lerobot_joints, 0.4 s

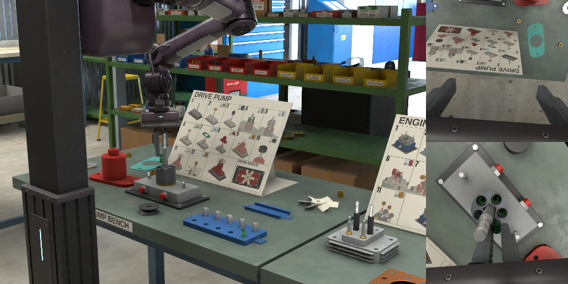R joints 74 -3 -118 96 -70 -12 136, 265 26 131, -9 -11 -99, -81 59 0, 10. L joints 141 14 -125 87 -75 49 154, 504 92 550, 0 0 -100, 0 100 0, 110. Torso joints 921. Base. Camera -908 -1270 574, 71 66 -23, 68 -74 -1
{"right_j1.pos": 74.3, "right_j2.pos": -2.6, "right_j3.pos": -117.6, "right_j4.pos": 95.6, "right_j5.pos": -70.5, "right_j6.pos": -12.4, "right_j7.pos": 135.8, "right_grip.pos": 9, "left_j1.pos": 140.8, "left_j2.pos": 14.4, "left_j3.pos": -124.8, "left_j4.pos": 87.5, "left_j5.pos": -74.9, "left_j6.pos": 49.2, "left_j7.pos": 154.2, "left_grip.pos": 100, "t1.pos": 920.7, "forward.pos": 0.0, "left.pos": 0.0, "turn_left.pos": 0.0}

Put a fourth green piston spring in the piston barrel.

{"right_j1.pos": 73.6, "right_j2.pos": -2.0, "right_j3.pos": -118.7, "right_j4.pos": 93.8, "right_j5.pos": -69.0, "right_j6.pos": -12.7, "right_j7.pos": 133.5, "right_grip.pos": 0, "left_j1.pos": 140.8, "left_j2.pos": 14.4, "left_j3.pos": -124.8, "left_j4.pos": 87.5, "left_j5.pos": -74.9, "left_j6.pos": 49.2, "left_j7.pos": 154.2, "left_grip.pos": 100, "t1.pos": 920.7, "forward.pos": 0.1, "left.pos": 0.1, "turn_left.pos": 0.0}
